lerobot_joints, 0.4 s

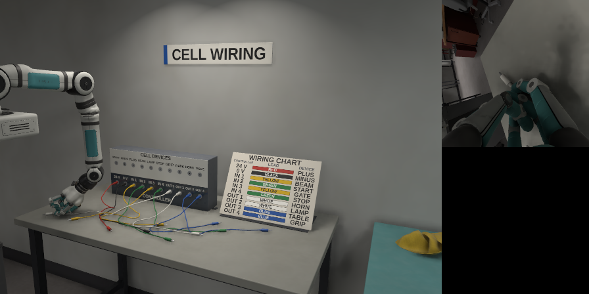R joints 9 85 93 -134 -46 -142, 367 85 12, -40 58 -71, -15 -81 -57, 16, tips 0 28 98, 5 -4 142, -7 -11 122, -6 3 142, -26 -8 109. Torso joints 953. Base. Camera -724 -1243 643, 89 42 -20, 43 -90 1
{"j1.pos": 8.6, "j2.pos": 84.8, "j3.pos": 93.0, "j4.pos": -134.5, "j5.pos": -46.2, "j6.pos": -142.3, "grip.pos": 10, "thumb_x.pos": 0.0, "thumb_y.pos": 28.4, "thumb_z.pos": 97.9, "index_x.pos": 4.6, "index_y.pos": -4.4, "index_z.pos": 141.6, "middle_x.pos": -7.0, "middle_y.pos": -10.7, "middle_z.pos": 122.0, "ring_x.pos": -6.0, "ring_y.pos": 3.1, "ring_z.pos": 141.7, "little_x.pos": -25.6, "little_y.pos": -8.3, "little_z.pos": 108.5, "t1.pos": 953.3, "forward.pos": 0.0, "left.pos": 0.0, "turn_left.pos": 0.0}

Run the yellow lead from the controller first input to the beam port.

{"j1.pos": 8.6, "j2.pos": 84.6, "j3.pos": 93.2, "j4.pos": -134.3, "j5.pos": -46.1, "j6.pos": -142.4, "grip.pos": 9, "thumb_x.pos": 0.0, "thumb_y.pos": 27.6, "thumb_z.pos": 99.9, "index_x.pos": 4.6, "index_y.pos": -1.8, "index_z.pos": 140.5, "middle_x.pos": -9.3, "middle_y.pos": -13.1, "middle_z.pos": 118.3, "ring_x.pos": -3.1, "ring_y.pos": 4.1, "ring_z.pos": 141.1, "little_x.pos": -25.7, "little_y.pos": -8.3, "little_z.pos": 108.5, "t1.pos": 953.4, "forward.pos": 0.0, "left.pos": 0.0, "turn_left.pos": 0.0}
